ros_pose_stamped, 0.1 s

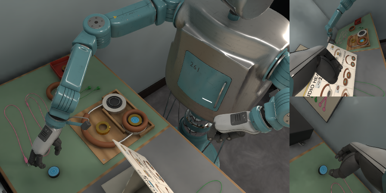R 699 -183 105, 0 0 -100, 100 4 0, 43, tips 15 17 125, 21 75 126, 4 76 126. L 385 202 309, 0 0 -100, -57 82 0, 0, tips 21 -44 80, 18 -45 123, 6 -44 75. Base. Camera 888 288 969, -53 -38 -75, -67 73 10
right_pose: {position: {x: 0.6990, y: -0.1830, z: 0.1045}, orientation: {x: -0.692, y: -0.722, z: 0.000, w: 0.000}}
right_gripper: {position: 0.0430}
right_thumb: {thumb_x: 0.0152, thumb_y: 0.0175, thumb_z: 0.1246}
right_index: {index_x: 0.0211, index_y: 0.0753, index_z: 0.1257}
right_middle: {middle_x: 0.0037, middle_y: 0.0756, middle_z: 0.1255}
left_pose: {position: {x: 0.3852, y: 0.2017, z: 0.3086}, orientation: {x: -0.298, y: 0.955, z: 0.001, w: 0.001}}
left_gripper: {position: 0.0000}
left_thumb: {thumb_x: 0.0211, thumb_y: -0.0437, thumb_z: 0.0804}
left_index: {index_x: 0.0177, index_y: -0.0450, index_z: 0.1235}
left_middle: {middle_x: 0.0059, middle_y: -0.0438, middle_z: 0.0747}
base: {forward: 0.0000, left: 0.0000, turn_left: 0.000}

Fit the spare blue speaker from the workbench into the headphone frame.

right_pose: {position: {x: 0.6988, y: -0.1821, z: 0.0837}, orientation: {x: -0.692, y: -0.722, z: 0.000, w: 0.001}}
right_gripper: {position: 0.0510}
right_thumb: {thumb_x: 0.0152, thumb_y: 0.0135, thumb_z: 0.1246}
right_index: {index_x: 0.0211, index_y: 0.0803, index_z: 0.1257}
right_middle: {middle_x: 0.0037, middle_y: 0.0806, middle_z: 0.1255}
left_pose: {position: {x: 0.3858, y: 0.2016, z: 0.3083}, orientation: {x: -0.298, y: 0.955, z: 0.001, w: 0.001}}
left_thumb: {thumb_x: 0.0212, thumb_y: -0.0442, thumb_z: 0.0812}
left_index: {index_x: 0.0170, index_y: -0.0472, index_z: 0.1238}
left_middle: {middle_x: 0.0059, middle_y: -0.0438, middle_z: 0.0749}
base: {forward: 0.0001, left: 0.0000, turn_left: 0.000}
